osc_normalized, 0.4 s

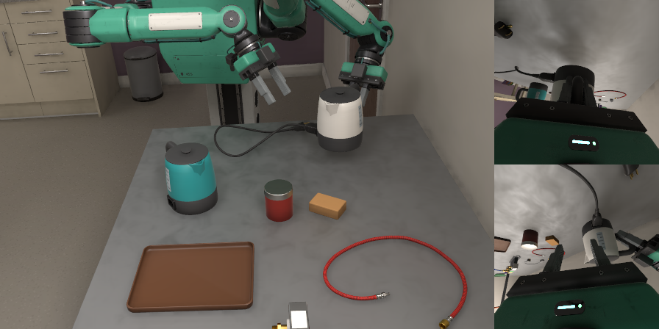R 478 270 174, 27 54 -80, -88 47 1, 54. L 409 451 100, 60 -25 -76, 40 92 1, 18. Camera 1606 451 663, -83 -20 -51, -19 98 -8

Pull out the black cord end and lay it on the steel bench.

[0.000, 0.001, 0.000, 0.000, 0.000, 0.000, 0.02, 0.237, -0.087, 0.264, -0.019, -0.005, -0.087, 1.00]
